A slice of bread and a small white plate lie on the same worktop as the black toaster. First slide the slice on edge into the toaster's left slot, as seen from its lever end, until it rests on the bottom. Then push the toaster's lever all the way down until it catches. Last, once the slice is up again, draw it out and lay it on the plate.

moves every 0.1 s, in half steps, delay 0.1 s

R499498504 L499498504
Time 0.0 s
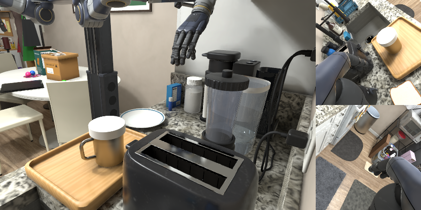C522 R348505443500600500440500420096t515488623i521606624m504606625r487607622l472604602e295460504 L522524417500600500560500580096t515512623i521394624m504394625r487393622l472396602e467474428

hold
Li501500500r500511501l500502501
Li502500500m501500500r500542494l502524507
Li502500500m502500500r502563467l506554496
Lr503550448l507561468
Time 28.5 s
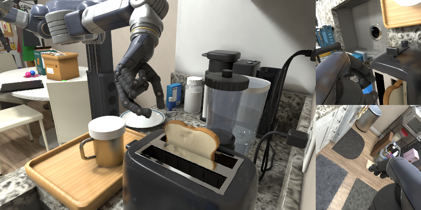C522 R348523443500600500440500420096t515488623i521606624m504606625r487607622l472604602e295478504 L497537344553567447585457530014t515467624i524438625m506438625r490460566l479461560e430503415

L474498513513526481500t500496499i500501500
L476498515513526481500t499500500i500502500m500501500
L478498514514526479500t500498500m500501500
L478498512514526479500t500500501i500502500m500501500
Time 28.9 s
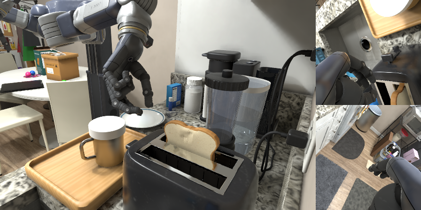C522 R348523443500600500440500420096t515488623i521606624m504606625r487607622l472604602e295478504 L492537346552564443582444511010t515465624i524440625m506440625r490460566l478461560e427504415

L480498512515526481500t500498500m500501500
L480498512515526481500t500499500i500502500m500502500
L482498512515526481500t500496499
L482498512517526482500t500499500i500502500m500502500
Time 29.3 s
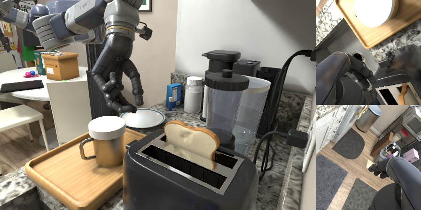C522 R348523443500600500440500420096t515488623i521606624m504606625r487607622l472604602e295478504 L488537348550562440572432489007t515464624i524442625m506442625r490460566l478461560e423506415

L483500509517524482500t500497500
L485500509517524482500t500501500i500502500m500501500
L487500509517526482500t500497499m500501499
L489502508517526482500t500501500m500501500
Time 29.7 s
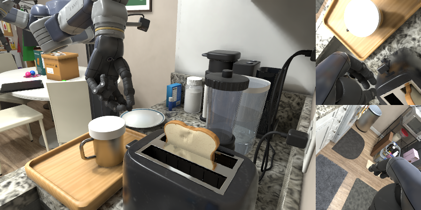C522 R348523443500600500440500420096t515488623i521606624m504606625r487607622l472604602e296478504 L484537350546564438555425464003t515461624i524444625m506443625r490460566l478461560e420508415

L491502508517526482500t500497500m500501500
L493502507519526484500t500500501i500503500m500502501
L497502505519524484500t500497500i500505500m500504500
L499502504519524484500t500497500i500505500m500504500
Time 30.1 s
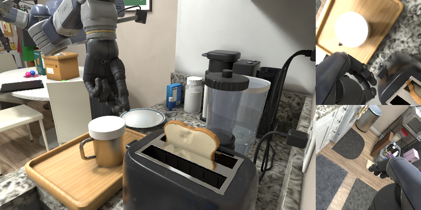C522 R348523443500600500440500420096t515488623i521606624m504606625r487607622l472604602e296478504 L483538351543566438536425445000t515460624i524447625m506446625r490460566l478461560e419510415

L499504504520526486500t500498500i500501500m500501500
L500504502520526486500t500494498i499503499m500502499r500500499l501500499
L502504502520526486500t501489496i498505498m500505498r500500497l501500497
L502504502520526488500t501489496i498506498
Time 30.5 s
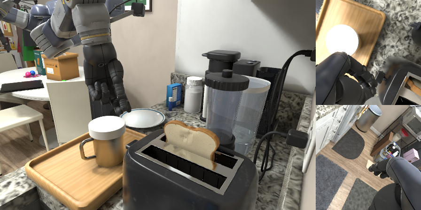C522 R348523443500600500440500420096t515488623i521606624m504606625r487607622l472604602e296478504 L483540350538571441515432428000t515457624i524449625m506448625r490460565l479461558e421512415

L502504502520526488500t500497499i500502499m500501499r500500497l501500497
L500504502518526488500r500500497l500500498
L502504502518526488500l500500498
L502504502520528490500m500501500r500499498l500499499
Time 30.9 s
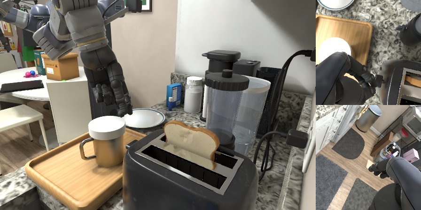C522 R348523443500600500440500420096t515488623i521606624m504606625r487607622l472604602e295478504 L483541350533576444494443418000t515457624i524449625m506448624r490460561l479460555e423513415

L504506501520528490500
L504506499520526490500r500499500
L502506500520528490500
L502506502519528492500
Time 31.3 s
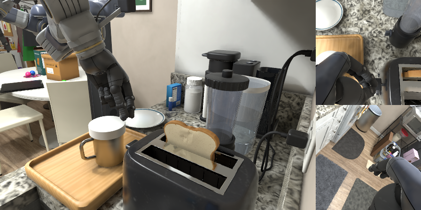C522 R348523443500600500440500420096t515488623i521606624m504606625r487607622l472604602e295478504 L484543350529582450475456414000t515457624i524449625m506448625r490459560l479459555e424513415

L504506501519528492500
L504506499519528492500
L504508499519530492500e510512500
L504508501519530492500
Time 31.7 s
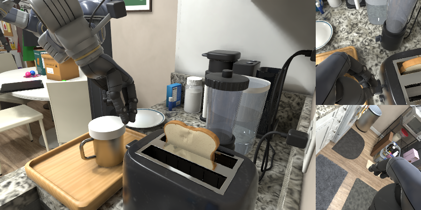C522 R348523443500600500440500420096t515488623i521606624m504606625r487607622l472604602e295478504 L484545349523588458451473417000t515457624i524449625m506448625r490459561l479459555e426515415

L504508501519530494500
L502510500517530495500
L502514500513524495500
L500520500511518496500
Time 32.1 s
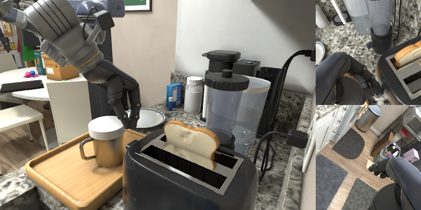C522 R348523443500600500440500420096t515488623i521606624m504606625r487607622l472604602e295478504 L485549348519592465433486427000t515457624i524449625m506448625r490459561l479459555e426518416

L500530502506510499500
L501540504
L501544504
L499546504
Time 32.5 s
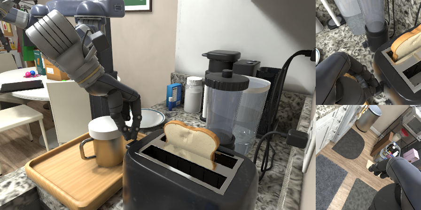C522 R348523443500600500440500420096t515488623i521606624m504606625r487607622l472604602e295478504 L485556348517593467430488430000t515457624i524449625m506448625r490459561l479459555e426521416

L499544504
L499546504
L499546504
L499544504
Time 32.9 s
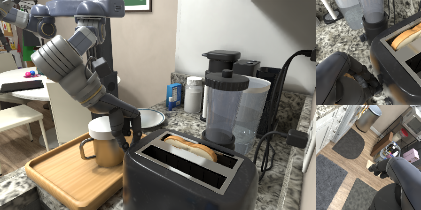C522 R348523443500600500440500420096t515488623i521606624m504606625r487607622l472604602e296478504 L485566348518593467430488430000t515457624i524449625m506448625r490459561l479459555e426526417

L501538504
L501528504
L501512504
hold
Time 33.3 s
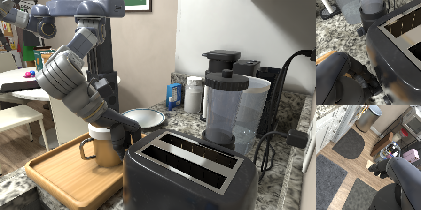C522 R348523443500600500440500420096t515488623i521606624m504606625r487607622l472604602e296478504 L486574348518593467430488430000t515457624i524449625m506448625r490459561l479459555e426530418

hold
hold
L498504502
L498508502
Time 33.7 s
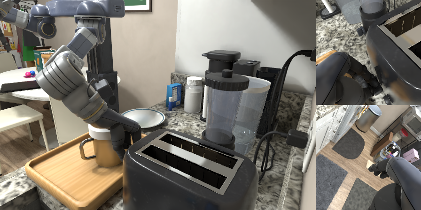C522 R348523443500600500440500420096t515488623i521606624m504606625r487607622l472604602e296478504 L485574348518593467430488430000t515457624i524449625m506449624r490459561l479459555e426530418

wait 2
Lt500497499
L500504502t500495499i499503499m500501500
L500500502t501491497i498505498m500503499r500499499l500500499
L497480505t501490496r500499498l500500498
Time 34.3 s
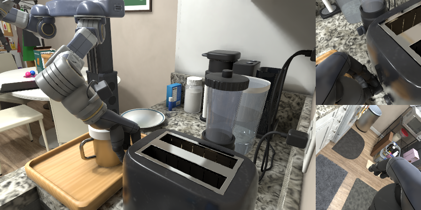C522 R348523443500600500440500420096t515488623i521606624m504606625r487607622l472604602e296478504 L485575348518593467430488430000t515457624i524449625m506449624r490459561l479459555e426530418

L495454507
L494432509t500495498i499503499m500501499r500501500l501500500
L494422509t500502500i500498500m500498500r499500503l500500502
L493420507500500498500t500512501i501490501m500490501r500500504l500501506e501472494
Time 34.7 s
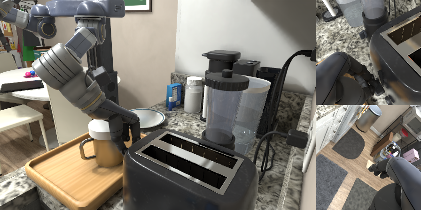C522 R348523443500600500440500420096t515488623i521606624m504606625r487607622l472604602e296478504 L484567349517593467430488430000t515456623i524449625m506449625r490459559l479459553e424528418

L497422507500500498500t500507501i500495500m500495501r500500504
L503432506495500497500t500512501i500489500m500489500r500500503
L509442504490498492500t500504500i500497500m500497500
L513450506487498486500t500508500i500492500m500493500r500500502
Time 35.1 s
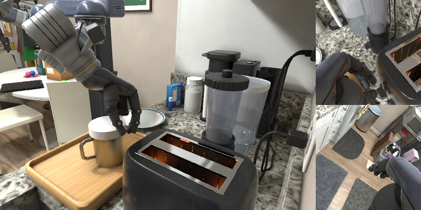C522 R348523443500600500440500420096t515488623i521606624m504606625r487607622l472604602e296478504 L484549349520591464430488430014t515467624i524439625m507438625r490459564l478460559e422522417

L519452504482498483500t500503500i500497500m500498500
L524456506478496480500t500506500i500494500m500494500r500501501
L527460505475494476500t500503500i500498500m500497500r500501501
L527466503475496476500t500505500i500496500m500495500
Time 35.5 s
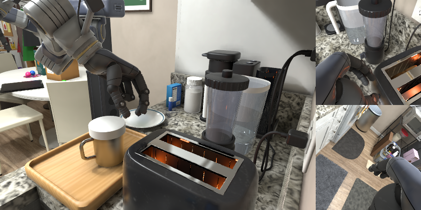C522 R348523443500600500440500420096t515488623i521606624m504606625r487607622l472604602e295478504 L489539349532582452430487430025t515473624i524433626m507433625r490459566l478460559e419526418

L527470503477496478500
L527472503477496478500t500504500i500496500m500496500
L523472504478496480500t500503500
L513482506486498489500
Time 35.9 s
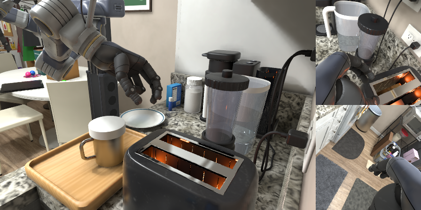C522 R348523443500600500440500420096t515488623i521606624m504606625r487607622l472604602e296478504 L496532348546566440430486430034t515477624i524429626m507429625r490460566l478460559e417532420

L503492506495500495500
hold
hold
hold
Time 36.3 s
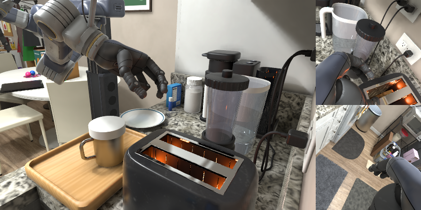C522 R348523443500600500440500420096t515488623i521606624m504606625r487607622l472604602e296478504 L497530348549561438429486431036t515478624i524428626m507428625r490460566l478460559e417533420

hold
L501498504
L502498502
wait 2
L499498504
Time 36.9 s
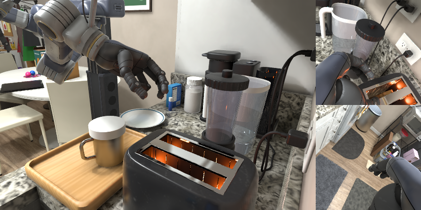C522 R348523443500600500440500420096t515488623i521606624m504606625r487607622l472604602e296478504 L498530348549561438429486431036t515478624i524428626m507428625r490460566l478460559e417533420

hold
hold
hold
hold
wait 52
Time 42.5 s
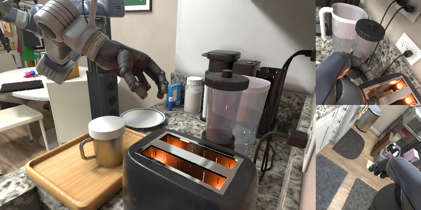C522 R348523443500600500440500420096t515488623i521606624m504606625r487607622l472604602e295478504 L498530348549561438429486431036t515478624i524428626m507428625r490460566l478460559e417533420

hold
hold
hold
hold
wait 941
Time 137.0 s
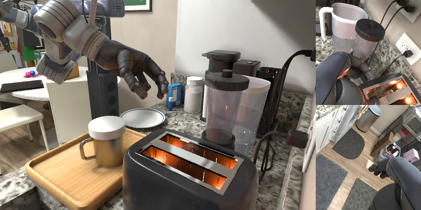C522 R348523443500600500440500420096t515488623i521606624m504606625r487607622l472604602e295478504 L498530348549561438429486431036t515478624i524428626m507428625r490460566l478460559e417533420

hold
hold
hold
hold
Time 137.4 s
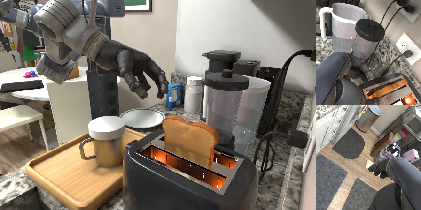C522 R348523443500600500440500420096t515488623i521606624m504606625r487607622l472604602e296478504 L498530348549561438429486431036t515478624i524428626m507428625r490460566l478460559e417533420

hold
hold
L519506484502498500500
L537514462502496502500t500499500i500501500m500501500
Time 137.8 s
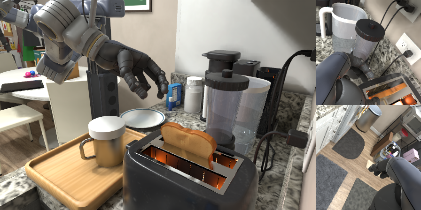C522 R348523443500600500440500420096t515488623i521606624m504606625r487607622l472604602e295478504 L498530348549561438429486430036t515478624i524428626m507428625r490460566l478460559e417533420

L543516459502496502500
L538516464502498500500
L528520474
L519524484500500500500
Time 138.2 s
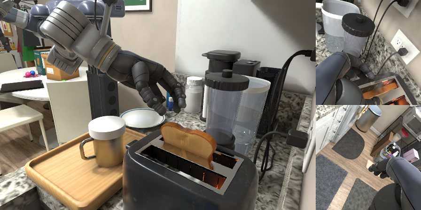C522 R348523443500600500440500420096t515488623i521606624m504606625r487607622l472604602e295478504 L507536338551563441432488428034t515478624i524429626m507429625r490460566l478460559e431523416

L513528491
L509530496
L508534498
L508530498t500497500i500503500m500503500
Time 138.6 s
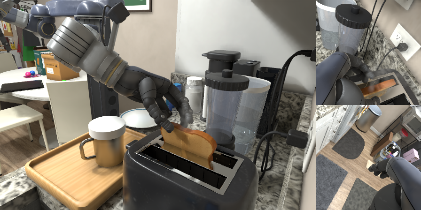C522 R348523443500600500440500420096t515488623i521606624m504606625r487607622l472604602e295478504 L510543335551563441432488428034t515478624i524429626m507429625r490460566l478460559e435522417

L505516503t500496499m500502499r500500499
L502502508t500497500i500504500m500503500r499500500
Lt500499500i500501500m500501500r499500500
L499498506t500497500i499502500m500502500r500500498l501500499
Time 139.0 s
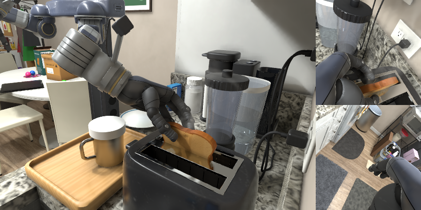C522 R348523443500600500440500420096t515488623i521606624m504606625r487607622l472604602e295478504 L511545335550563441431488428027t515474624i524433626m507432625r489460566l478460559e436523417

L502498508i500505500m500505500r501500500l501501501
Lt500496500i500506500
L502498508i500506499m500505500r500500501l500500501
Lt500493501i500506500m500505500
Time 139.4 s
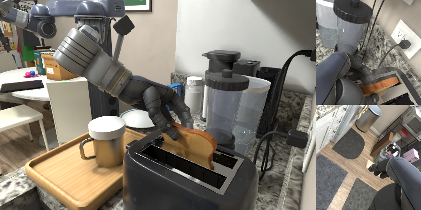C522 R348523443500600500440500420096t515488623i521606624m504606625r487607622l472604602e295478504 L511545336550563441431488428019t515471624i524438626m507436625r490460566l479461560e436523417

L499498506t500497500m500505500
L499496506t500496500i500503500m500505500
Lt500497499m500502499
L501498506t500493499i499503499m500503499r500499498l500500498
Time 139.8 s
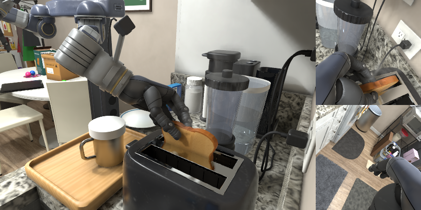C522 R348523443500600500440500420096t515488623i521606624m504606625r487607622l472604602e295478504 L511545336550563441431488428011t515468625i524443625m507441626r490460566l479461560e435524417

Lt500493498r500500497
Lr500500497l501500497
Li500503499r500500497
L499496504r500500497l501500498
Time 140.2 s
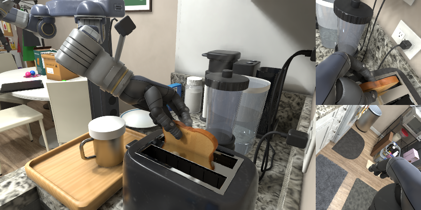C522 R348523443500600500440500420096t515488623i521606624m504606625r487607622l472604602e295478504 L512545336550563441431488428009t515465624i524443625m507441626r490460563l479461557e435524417

Ll500499498
Lr500499498
Ll500499499
L497496505
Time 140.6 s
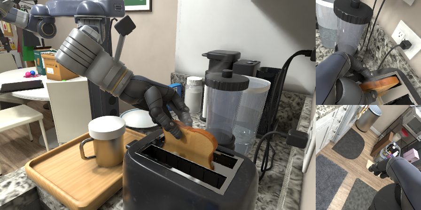C522 R348523443500600500440500420096t515488623i521606624m504606625r487607622l472604602e295478504 L512545336550563441431488428008t515465624i524443625m507441626r490459560l479460555e435524417

Ll500500499
hold
L499496506
hold
